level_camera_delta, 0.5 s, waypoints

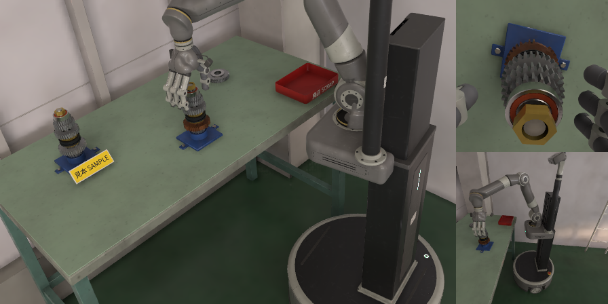R -224 915 1512, -1 100 -1, -60 -2 -80, 111, tips 0 -72 176, 30 63 178, 0 62 178, -30 63 178. Base. Camera 1094, -7 61 79, 99 11 0

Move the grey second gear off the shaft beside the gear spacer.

R500540501500500500483t500510500i500496500m500497500r500497500 B500500500
